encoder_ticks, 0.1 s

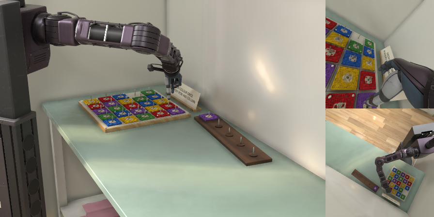R joints 88 89 -114 100 95 -28 -15, 424 -407 79, 0 1 -100, 94 33 0, 69, tips 12 -2 104, 20 80 105, 5 80 105, -8 34 55, -18 33 50. Torso joints 675. Base. Camera -1325 -1217 717, 85 41 -34, 43 -90 -1
3045,3060,756,3183,3130,1728,1882,69,12,-2,104,20,80,105,5,80,105,-8,34,55,-18,33,50,675,0,0,2048

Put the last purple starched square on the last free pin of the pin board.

3038,3087,764,3175,3041,1734,2021,69,12,-1,104,20,81,105,5,80,105,-8,34,55,-17,33,49,675,0,0,2048
